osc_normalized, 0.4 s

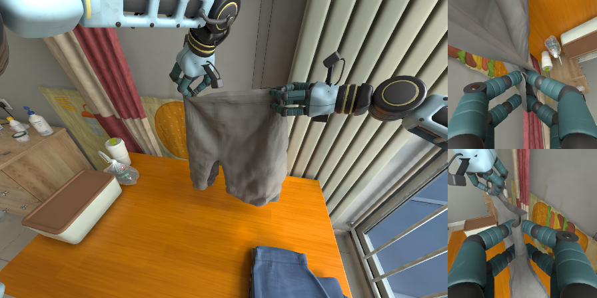R 567 -65 570, 42 88 -21, 90 -44 -1, 0, tips 19 -11 129, 19 4 127, -19 7 128, -19 -8 128. L 588 173 577, 39 43 -81, -75 66 0, 0, tips 18 9 129, 19 -7 128, -19 -8 129, -19 8 129. Base. Head 8 40. Camera 139 11 748, 76 11 -64, 14 -99 0

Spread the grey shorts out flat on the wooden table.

[0.000, 0.000, 0.000, 0.000, 0.000, 0.000, 1.00, 0.000, 0.000, 0.000, 0.000, 0.000, 0.000, 0.000, 0.000, 0.000, 0.000, 0.000, 0.000, 0.000, 0.000, 0.000, 0.000, 0.000, 0.000, 1.00, 0.000, 0.000, 0.000, 0.000, 0.000, 0.000, 0.000, 0.000, 0.000, 0.000, 0.000, 0.000, 0.000, 0.000, 0.000, 0.000, 0.000]
